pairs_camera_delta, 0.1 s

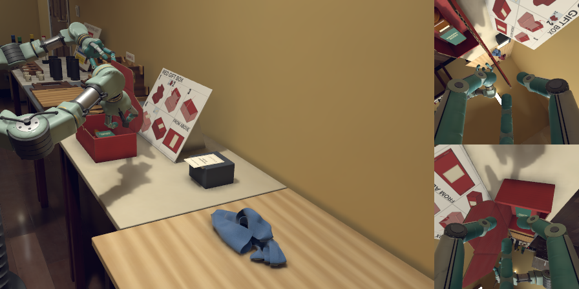R -326 -90 1440, -6 40 91, -100 -8 -3, 37, tips 0 -26 147, 23 13 147, -23 13 146. L -446 -337 1733, 67 60 -44, 70 -31 64, 37, tips 0 26 147, 23 -13 147, -23 -13 147. Base. Camera 635, 5 -93 -36

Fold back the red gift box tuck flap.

R: position x=+56 y=+2 z=-25 rotation rx=+10.7 ry=-9.3 rz=-9.7 grip=+1 thumb thumb_x=+0 thumb_y=+1 thumb_z=+0 index index_x=+0 index_y=+0 index_z=+0 middle middle_x=+0 middle_y=+0 middle_z=+0 | L: position x=+0 y=+0 z=+0 rotation rx=-0.1 ry=+0.0 rz=+0.0 thumb thumb_x=+0 thumb_y=+0 thumb_z=+0 index index_x=+0 index_y=+0 index_z=+0 middle middle_x=+0 middle_y=+0 middle_z=+0 | base forward=+0 left=+0 turn_left=+0.0
